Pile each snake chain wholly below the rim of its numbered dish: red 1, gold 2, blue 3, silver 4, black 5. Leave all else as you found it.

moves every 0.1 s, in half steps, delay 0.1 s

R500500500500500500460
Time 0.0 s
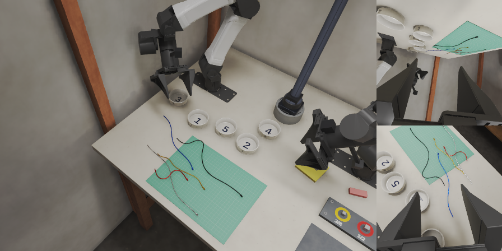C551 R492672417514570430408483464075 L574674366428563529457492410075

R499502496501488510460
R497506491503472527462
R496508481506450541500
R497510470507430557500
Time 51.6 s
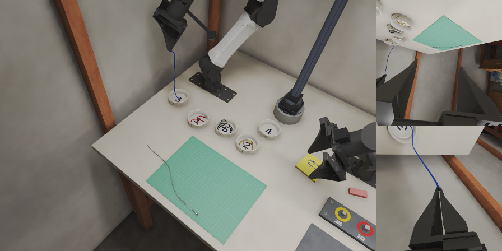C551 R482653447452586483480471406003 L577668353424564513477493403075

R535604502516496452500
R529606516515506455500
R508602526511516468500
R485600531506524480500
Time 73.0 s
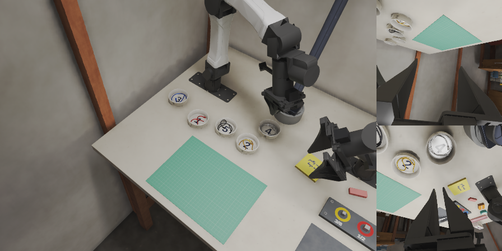C551 R565674403517595472592494538013 L576668353424564513477493403075

hold
hold
hold
hold
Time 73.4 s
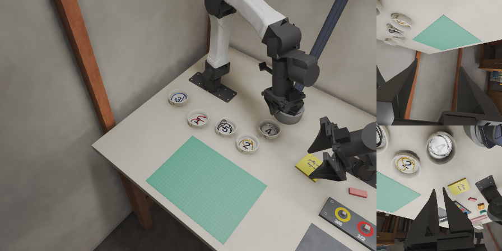C551 R565674403517595472592494538013 L576668353424564513477493403075

hold
hold
hold
hold
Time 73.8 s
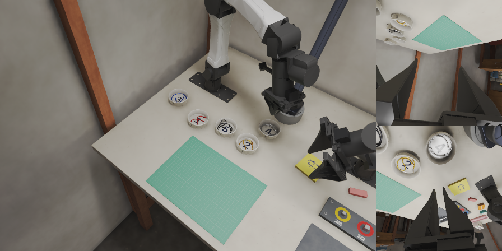C551 R565674403517595472592494538013 L576668353424564513477493403075

hold
hold
hold
hold
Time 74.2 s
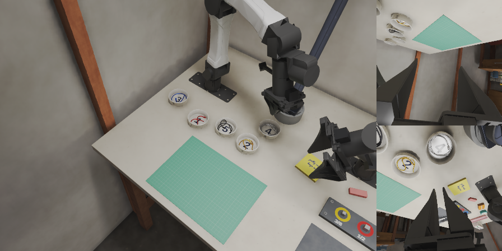C551 R565674403517595472592494538013 L576668353424564513477493403075

hold
hold
hold
hold
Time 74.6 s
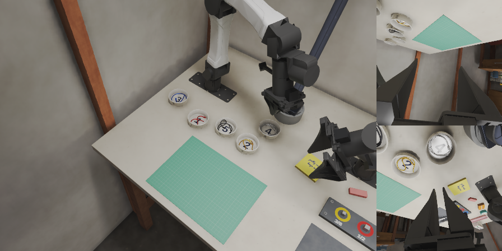C551 R565674403517595472592494538013 L576668353424564513477493403075

hold
hold
hold
hold
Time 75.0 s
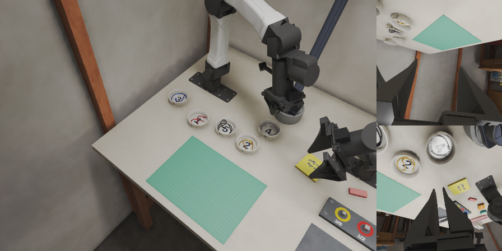C551 R565674403517595472592494538013 L576668353424564513477493403075

hold
hold
hold
hold
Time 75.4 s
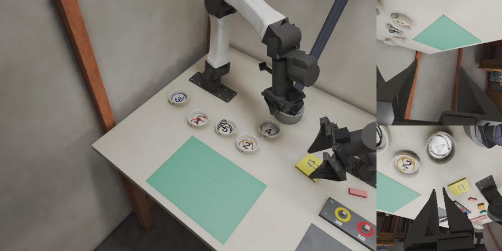C551 R565674403517595472592494538013 L576668353424564513477493403075

hold
hold
hold
hold
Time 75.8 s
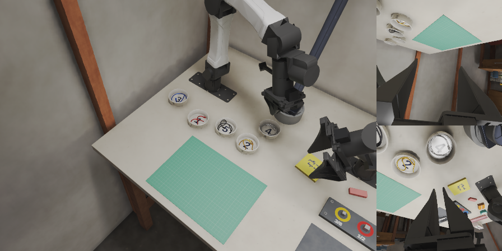C551 R565674403517595472592494538013 L576668353424564513477493403075

hold
hold
hold
hold
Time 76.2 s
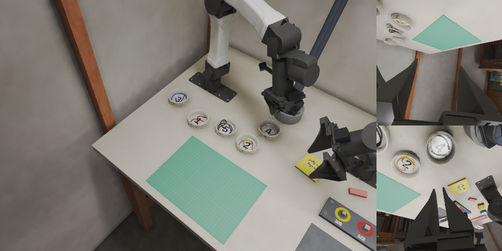C551 R565674403517595472592494538013 L576668353424564513477493403075

hold
hold
hold
hold
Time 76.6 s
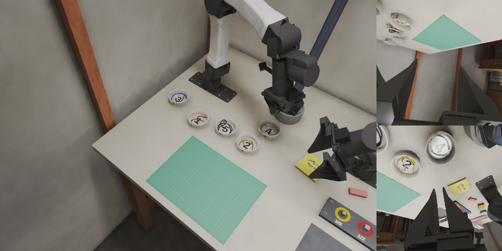C551 R564674403517595472592494538013 L576668353424564513477493403075

hold
hold
hold
hold
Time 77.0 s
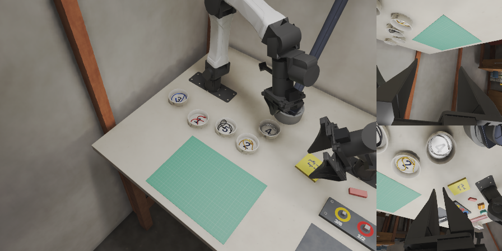C551 R564674403517595472592494538013 L576668353424564513477493403075

hold
hold
hold
hold
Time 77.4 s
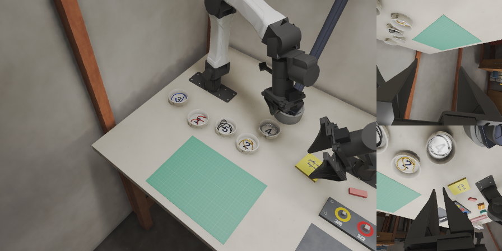C551 R564674403517595472592494538013 L576668353424564513477493403075

hold
hold
hold
hold
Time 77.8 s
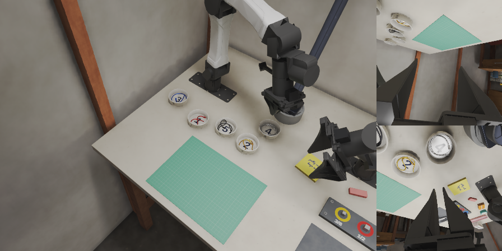C551 R564674403517595472592494538013 L576668353424564513477493403075

hold
hold
hold
hold
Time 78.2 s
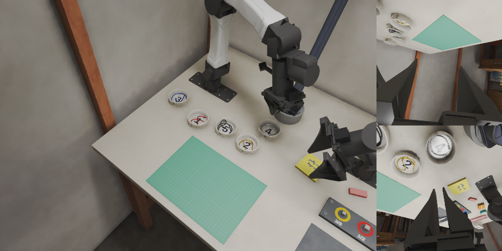C551 R564674403517595472592494538013 L576668353424564513477493403075

done
